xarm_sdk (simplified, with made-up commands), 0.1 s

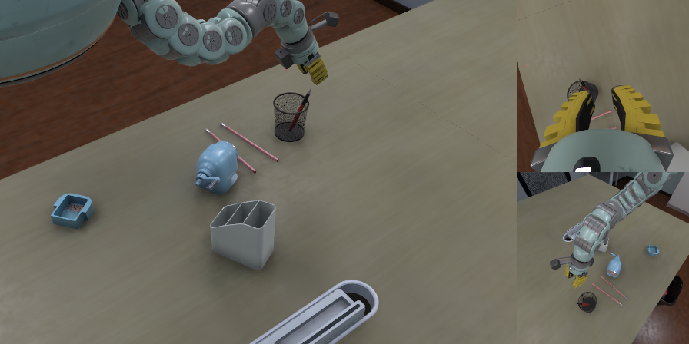R 595 -198 236, 39 -23 -89, -51 -86 -1, 27. Camera -416 -617 946, 64 35 -69, 49 -87 1
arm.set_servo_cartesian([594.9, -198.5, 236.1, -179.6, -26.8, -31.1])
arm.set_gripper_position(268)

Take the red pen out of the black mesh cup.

arm.set_servo_cartesian([644.2, -182.1, 229.1, -177.7, -32.3, -37.6])
arm.set_gripper_position(251)
